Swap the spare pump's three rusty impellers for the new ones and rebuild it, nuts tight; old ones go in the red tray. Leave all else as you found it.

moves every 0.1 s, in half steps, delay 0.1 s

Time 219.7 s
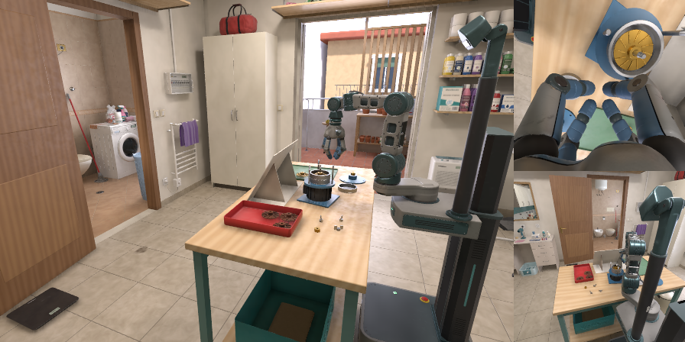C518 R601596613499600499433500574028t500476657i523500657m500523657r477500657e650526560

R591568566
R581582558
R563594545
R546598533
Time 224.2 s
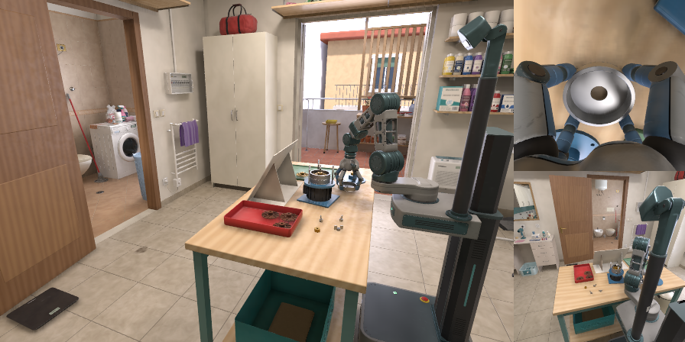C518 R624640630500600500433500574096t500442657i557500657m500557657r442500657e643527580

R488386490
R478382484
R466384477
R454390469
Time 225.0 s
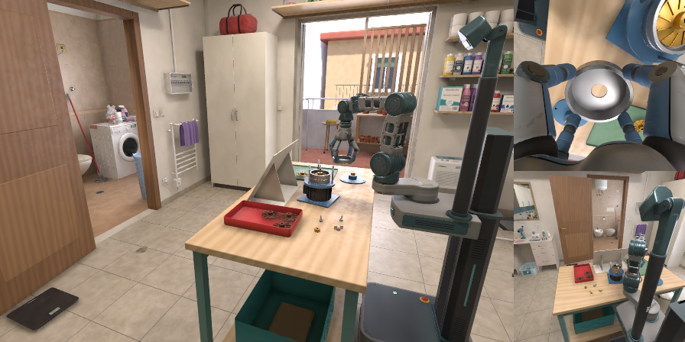C518 R610596620500600500433500575096t500443657i557500657m500557657r442500657e650526560

R405464431
R402480430
R409498434
R422512444500500502500
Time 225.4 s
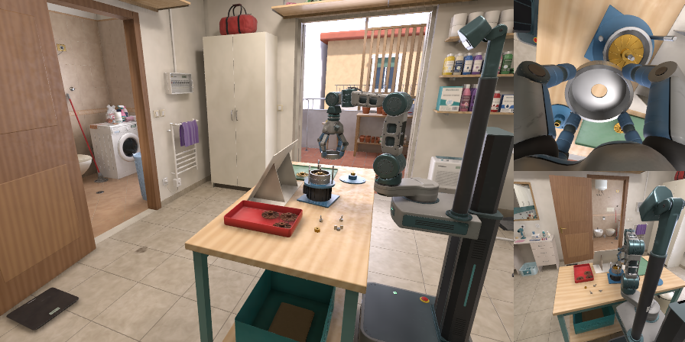C518 R591588606501600500433501575096t500443657i557500657m500557657r442500657e646526559

R444526461
R467530479
R486520491
Ri464501491r536501492
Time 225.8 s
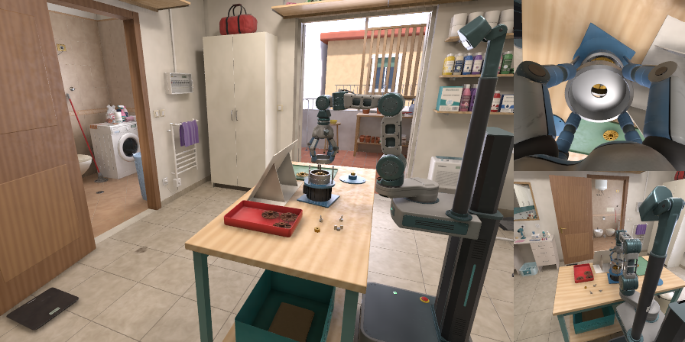C518 R578592597500600500434500575096t500443657i557500657m500557657r442500657e640526559

R500500500i464501491r536501492
Ri464501491r536501491
Ri464501491r536501491
R500502500i464502491r535502492
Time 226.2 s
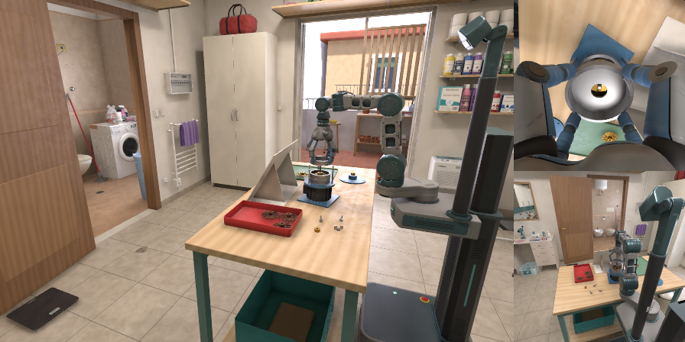C518 R578593596500600500433500575096t500443657i557500657m500557657r442500657e640526559

R498506502i464502491r535502492
R498518502i464502491r536502492
R500530500i464502491r536502491
R500538498i464502491r536502491
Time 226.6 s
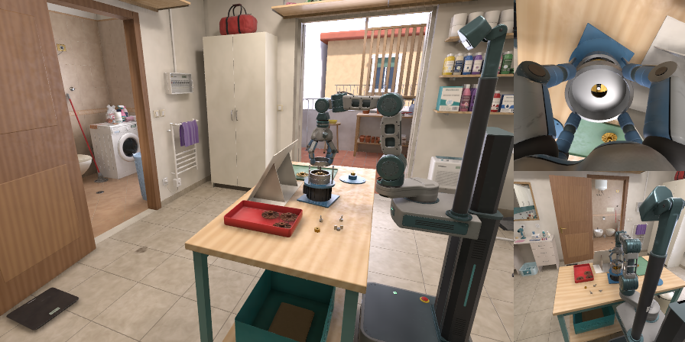C518 R577596597500600500434500575096t500443657i557500657m500557657r442500657e639526560

R502540500i464502491r535502492
R502536500i464502491r535502492
R500528500i464502491r536502492
R500516500i464502491r536502491
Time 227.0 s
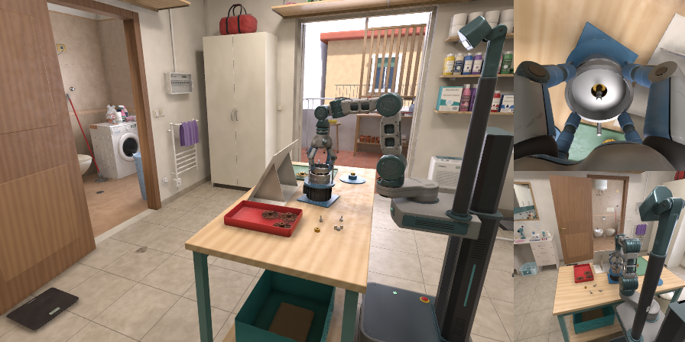C518 R578604597500600500433500575096t500443657i557500657m500557657r442500657e639526560

Ri464502491r536502491
Ri464502491r535502492
Ri464502491r535502492
R500498500i464502491r535502492
Ri464502491r536502492
Ri464502491r536502492
Ri464502491r536503492
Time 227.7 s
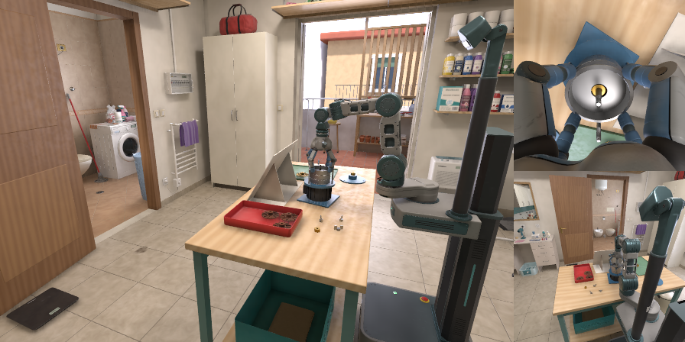C518 R577605596500600500433500575096t500443657i557500657m500557657r442500657e638526560

R500500500t500520497i469502493m500469494r531502494
Rt500508500i487501499m500487499r513501499
Rt500499500i501500500m500501500r499500500
Rt500497500i503500500m500503500r497500500
Rt500496500i505500500m500504500r496500500
Rt500491500i510500500m500509500r491500500
hold
Rt500495500i505500500m500506500r495500500
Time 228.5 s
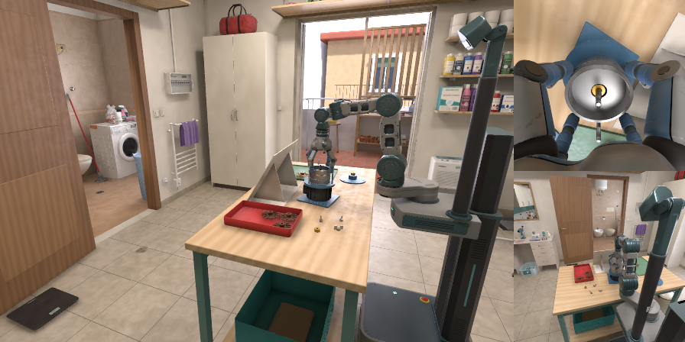C518 R577605596500600500433500575110t500435657i564500658m500564658r435500658e638526560

Rm500502500
R500486502
R502466502
R502444502
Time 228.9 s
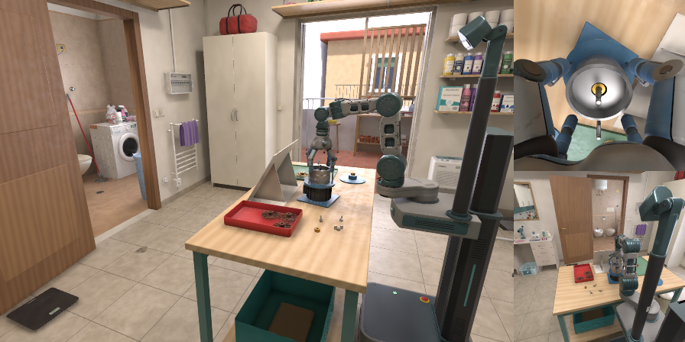C518 R577603597500600500434500575117t500432657i567500657m500568658r432500658e638526560

R503430503
R508438519
R519456537
R529480563
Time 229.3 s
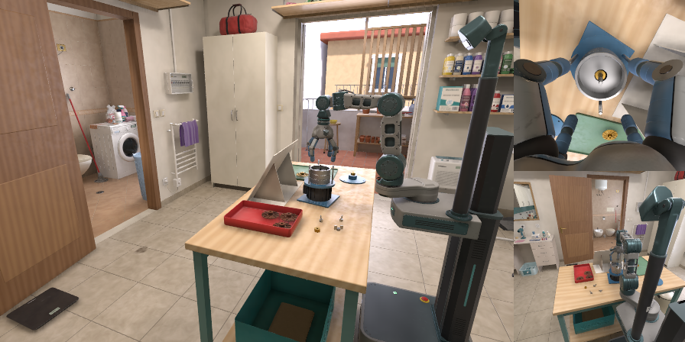C518 R580590600500600500433499575117t500432657i567500657m500568658r432500658e641526561

R536498586
R537516602
R533528609
R525536613
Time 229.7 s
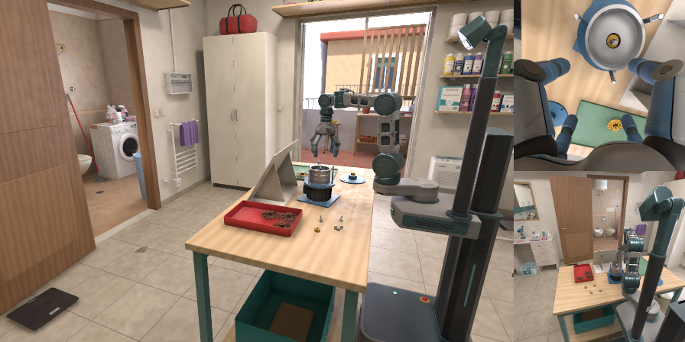C518 R586591618500600500433500575117t500432657i567500657m500568658r432500658e640526568

R519542613
R510548610
R502550610
R494552608
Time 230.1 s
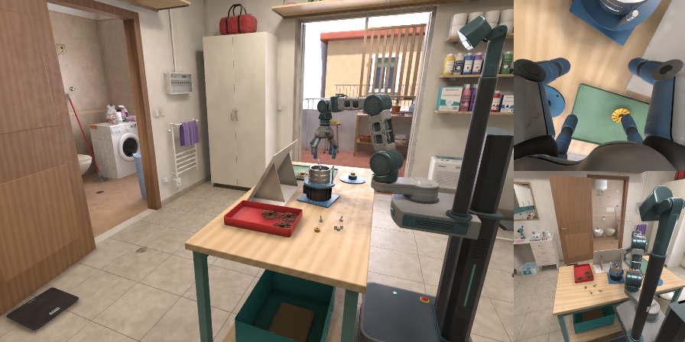C518 R590600642500600499433501575117t500432657i567500657m500568658r432500658e635528584

R485554608
R477556606
R470558603
R463558601
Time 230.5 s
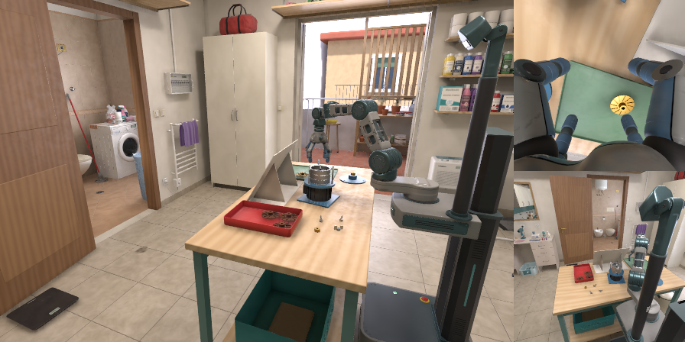C518 R586612665501600499433501575117t500432657i567500657m500568658r432500658e628535604

R456558598
R453556591
R452552580
R457544565
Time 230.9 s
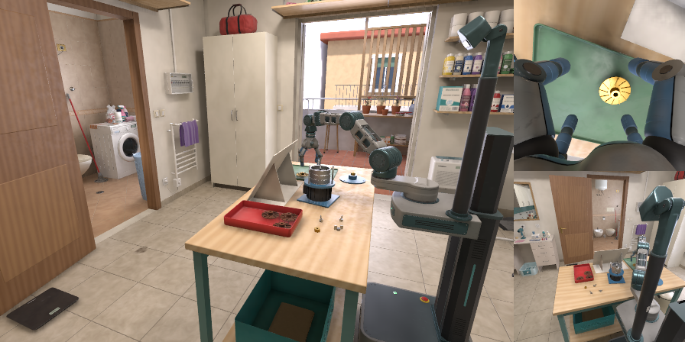C518 R577625687501600499434501575117t500432657i567500657m500568658r432500658e619556629

R465536547
R477522526
hold
R496500501
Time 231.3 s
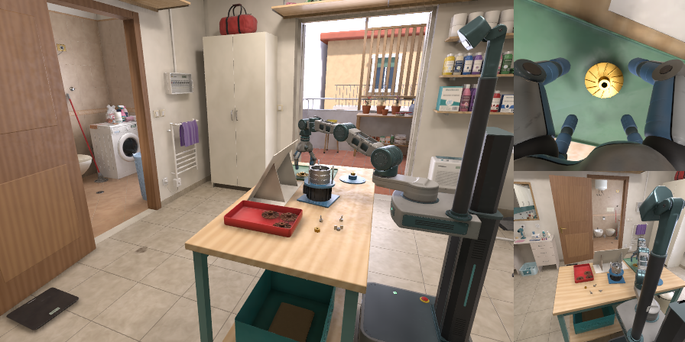C518 R572630693500600500434501575117t500432657i567500657m500568658r432500658e617568637

hold
Rt500504500i496500500m500497500r503500500
R498500500t500513500i488500500m500489500r512500500
R498502500i488500500m500489500
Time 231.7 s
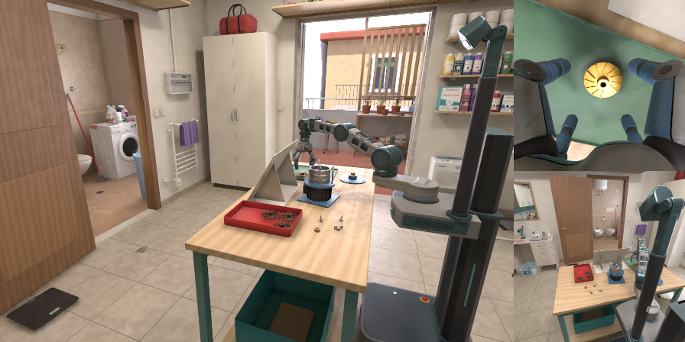C518 R572630693500600500433500575113t500434657i566500657m500567658r434500658e617568637

R500506500t500512500i488500500m500489500r512500500
R500506500t500512500i488500500m500488500r512500500
R498506498t500512500i488500500m500488500r512500500
R498506498t500512500i488500500m500488500r512500500
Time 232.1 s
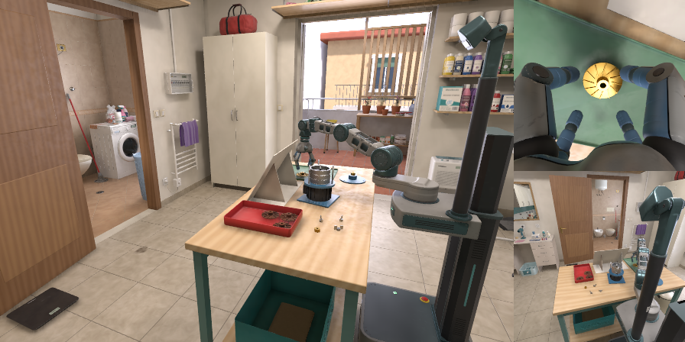C518 R572631693500600500433500575083t500451657i551500658m500553658r448500658e617568637

R498508500t500512500i488500500m500487500r512500500
R498508500t500512500i488500500m500487500r513500500
R496508501t500512500i488500500m500487500r513500500
R496508499t500511500i488500500m500487500r513500500
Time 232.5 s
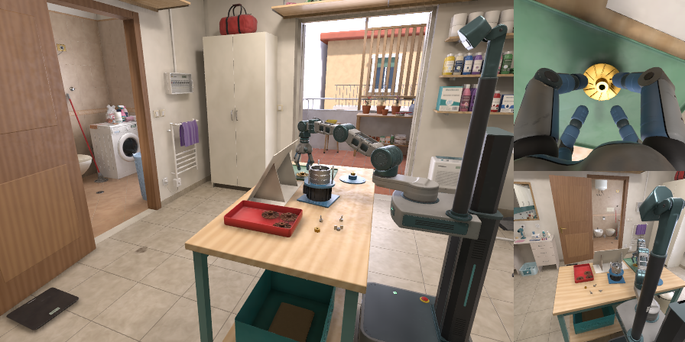C518 R571633693500600500433500575050t500468657i536500658m500536658r465500658e617570637

R496508499t500505500i493500500m500492500r506500500
R498508500t500504500i494500500m500494500r506500500
R496508501i497500499m500496499r504500499
R498508500t500508497i489500495m500489495r512500495
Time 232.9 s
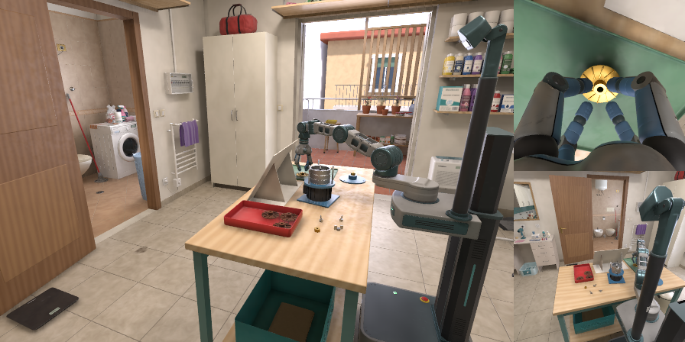C518 R570635693500600500433500575034t500474657i527500658m500527658r473500658e616571637

R498508500t500502499i496500498m500495498r504500498
R498506500t500506497i490500496m500490496r510500496
R498506500t500498501i503500501m500503501r497500501
R500506500t500502499i497500499m500497499r503500499
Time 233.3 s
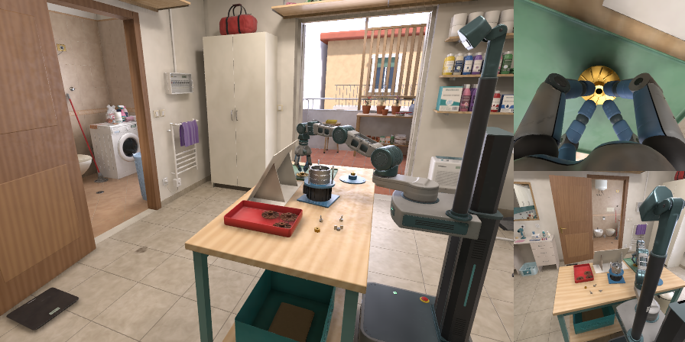C518 R570636693500600500433500575021t500479655i520500654m500519655r481500654e616571638

R500516500t500495502i505500503m500506503r494500503
R500530500i504500503
R500526500
Rt500499501
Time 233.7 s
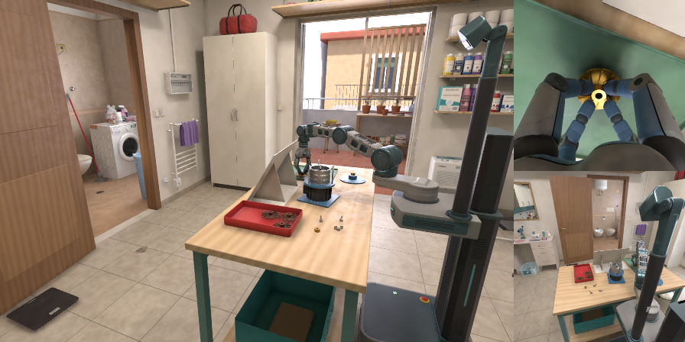C518 R570641693500600500434500575030t500475657i524500657m500524657r476500657e616572638

hold
Rm500502501
Rt500502501i498500501m500498501r502500501
Rt500504500i496500500m500496500r504500500
Rt500505500i495500500m500495500
Rt500506500i494500500m500494500r505500500
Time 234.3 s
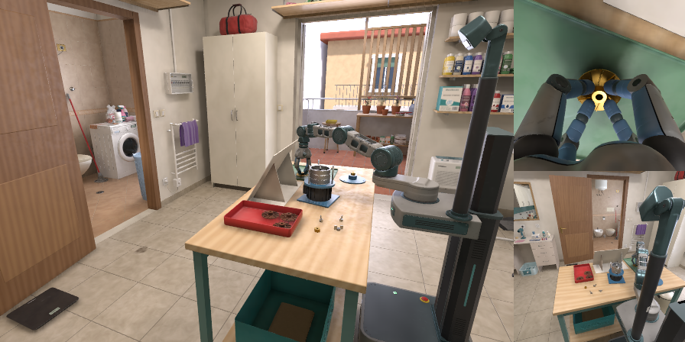C518 R570641693500600500434500575026t500478657i522500658m500522658r478500657e616572637

Rt500505500i495500500m500495500r505500500
Rt500499500i495500500m500498500
Rt500503499i496500498m500495498r504500498
Rt500506497i492500495m500491495r508500495
Rt500509495i488500493m500487493r512500493
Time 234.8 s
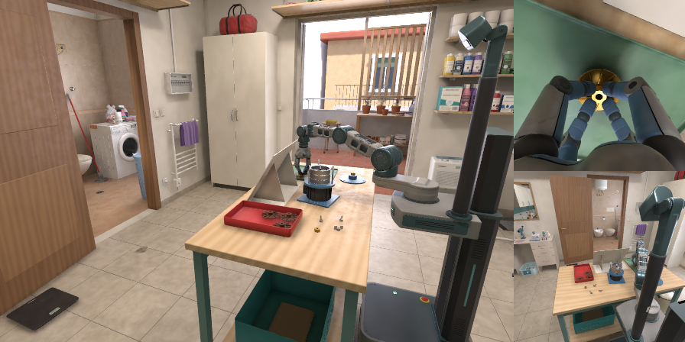C518 R570641693500600500433500575020t500481658i518500658m500519658r481500658e616572637

R500488500t500508496
R500468498
R509444486r511500495
R522430468e507432459
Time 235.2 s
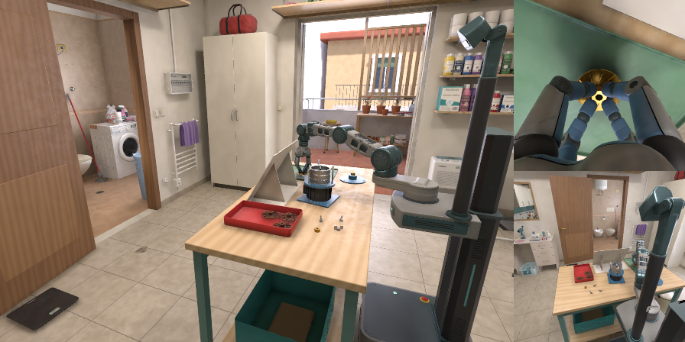C518 R570637693500600500433500575018t500482657i518500657m500518657r481500657e616571637

R535422445e516406435
R544420422
R551422409
R551424400
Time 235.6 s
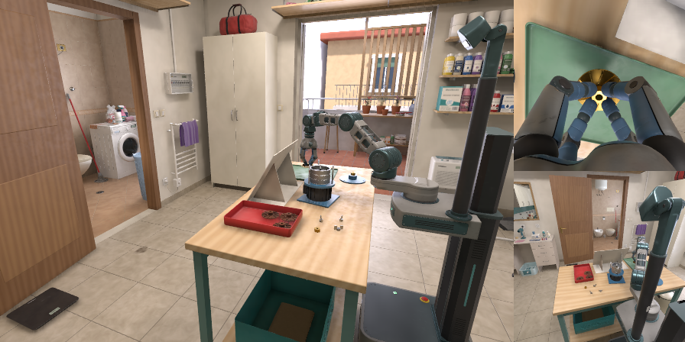C518 R578621680499600501434499575018t500482657i518500657m500518657r481500657e620552625

R544430394
R537432391
R528434387
R521436385
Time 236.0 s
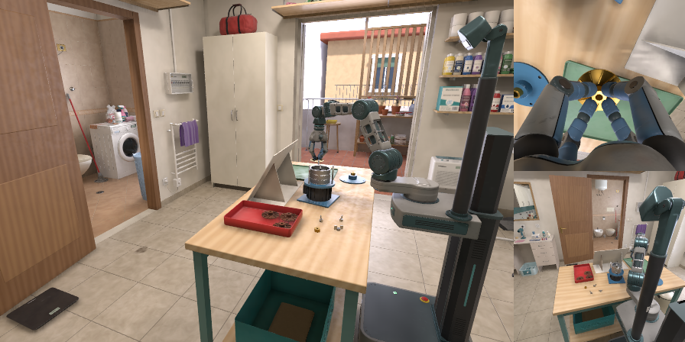C518 R587606658499600501434499575018t500482657i518500657m500518657r481500657e628535602

R510442381
R503446378
R493450377
R483452377
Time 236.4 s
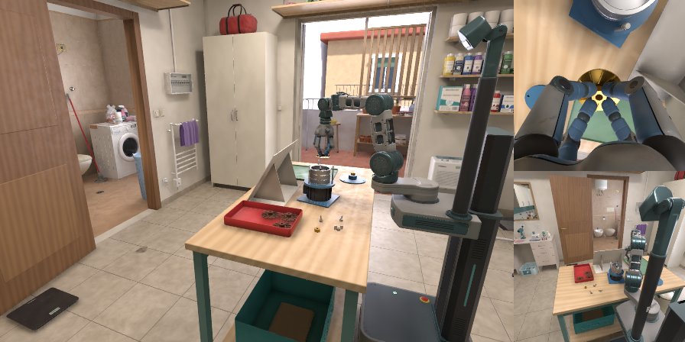C518 R588593630499600501433499575018t500482657i518500657m500518657r481500657e638527576

R472460377
R465470379
R461488392498498498500
R463506410
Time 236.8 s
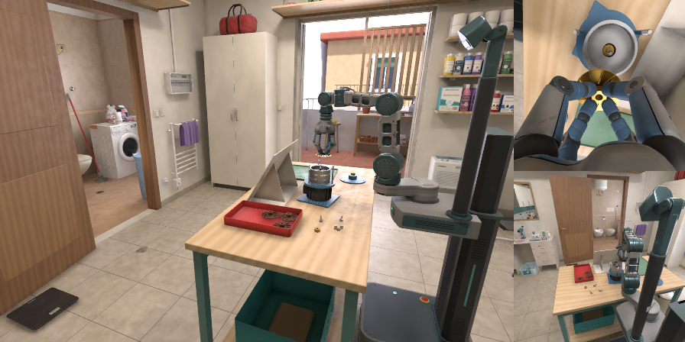C518 R582587607500600501433499575018t500482657i518500657m500518657r481500657e641526565

R475526442e492500473
R486536472
R496528491
hold
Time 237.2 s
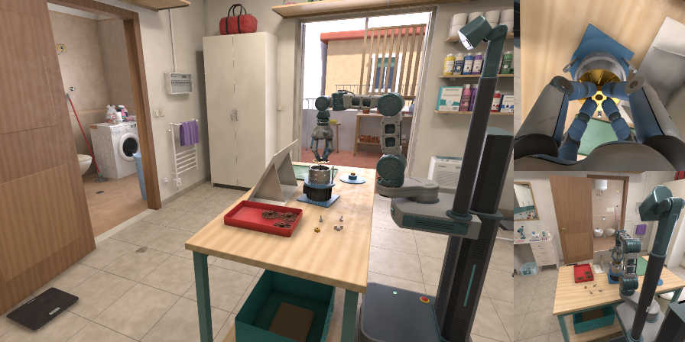C518 R578593596500600500433500574018t500482657i518500657m500518657r481500657e640526560

R500500500
hold
hold
R500502502
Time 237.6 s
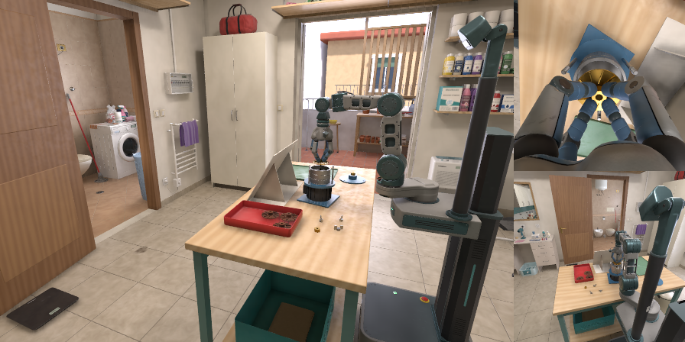C518 R578594596500600500433500574018t500482657i518500657m500518657r481500657e640526560

R500506502
R500522500500502500500
R500542500
R500550500
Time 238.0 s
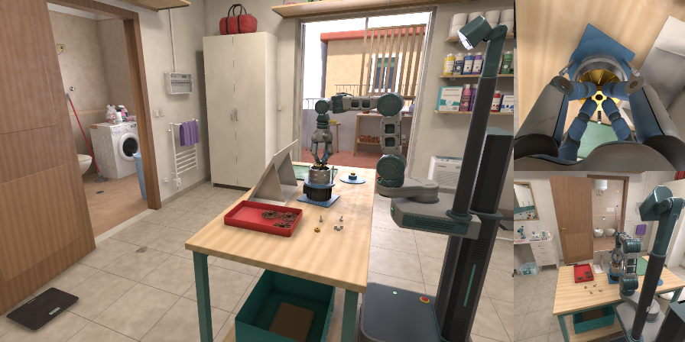C518 R578597596500600500434500575018t500482657i518500657m500518657r481500657e639526560

R500544500
R500526500
R500510500
hold
